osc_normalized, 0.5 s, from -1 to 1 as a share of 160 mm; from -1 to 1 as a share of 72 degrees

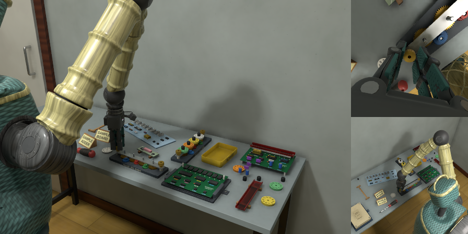R 542 -93 63, 1 2 -100, -93 -37 -1, 25. Base. Camera -483 -908 715, 82 43 -38, 46 -89 0

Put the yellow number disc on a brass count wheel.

[0.001, -0.002, 0.048, -0.004, -0.005, -0.002, 0.50, 0.000, 0.000, 0.000]
